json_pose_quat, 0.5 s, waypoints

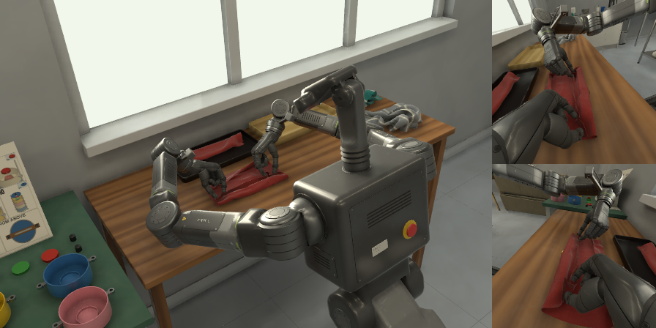R 533 -72 22, -47 10 -88, 19 98 1, 10, tips 15 29 124, 15 65 126, 6 44 74, -10 40 66, -21 39 59. L 541 126 26, -47 -10 -88, -19 98 -1, 11, tips 15 -28 125, 15 -65 125, 6 -44 74, -10 -40 66, -21 -39 59. Base. Camera -550 696 937, 71 -44 -55, -56 -82 -6
{"right": {"position": [0.533, -0.072, 0.022], "rotation": [0.247, -0.092, -0.964, -0.027], "gripper": 0.010, "thumb": [0.015, 0.029, 0.124], "index": [0.015, 0.065, 0.126], "middle": [0.006, 0.044, 0.074], "ring": [-0.010, 0.040, 0.066], "little": [-0.021, 0.039, 0.059]}, "left": {"position": [0.541, 0.126, 0.026], "rotation": [0.247, 0.091, -0.964, 0.027], "gripper": 0.011, "thumb": [0.015, -0.028, 0.125], "index": [0.015, -0.065, 0.125], "middle": [0.006, -0.044, 0.074], "ring": [-0.010, -0.040, 0.066], "little": [-0.021, -0.039, 0.059]}, "base": [0.000, 0.000, 0.000]}

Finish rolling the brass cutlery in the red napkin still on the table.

{"right": {"position": [0.549, -0.072, 0.046], "rotation": [0.199, -0.098, -0.975, -0.021], "gripper": 0.015, "thumb": [0.015, 0.026, 0.124], "index": [0.015, 0.068, 0.126], "little": [-0.021, 0.039, 0.060]}, "left": {"position": [0.557, 0.125, 0.049], "rotation": [0.198, 0.094, -0.976, 0.020], "gripper": 0.015, "thumb": [0.015, -0.025, 0.125], "index": [0.015, -0.068, 0.125]}}
